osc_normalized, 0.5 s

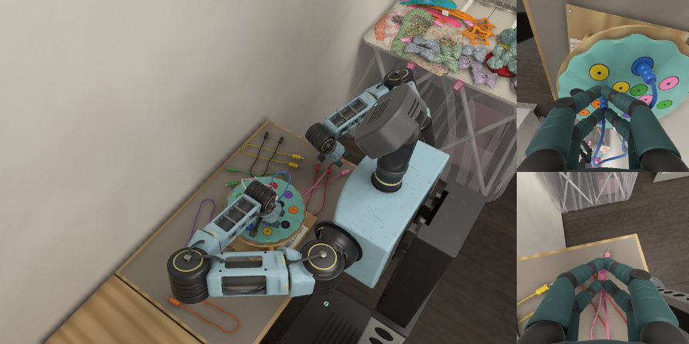R 298 -309 124, -11 -53 -84, -98 20 0, 0, tips 19 -4 132, 19 5 133, -19 7 133, -19 -8 133. L 332 42 152, 6 -34 -94, 98 17 0, 0, tips 19 3 131, 19 -7 132, -19 -4 132, -19 8 132. Base. Camera -92 681 1360, 36 -49 -79, -80 -60 0

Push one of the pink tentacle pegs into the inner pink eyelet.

[-0.001, 0.002, 0.003, 0.004, 0.000, -0.001, 1.00, 0.000, 0.000, 0.000, 0.000, 0.000, 0.000, 0.000, 0.000, 0.000, 0.000, 0.000, 0.000, 0.003, -0.002, 0.013, 0.000, 0.000, 0.000, 1.00, 0.000, 0.022, 0.011, 0.000, -0.019, 0.013, 0.000, -0.025, 0.013, 0.000, 0.013, 0.012, 0.000, 0.000, 0.000]
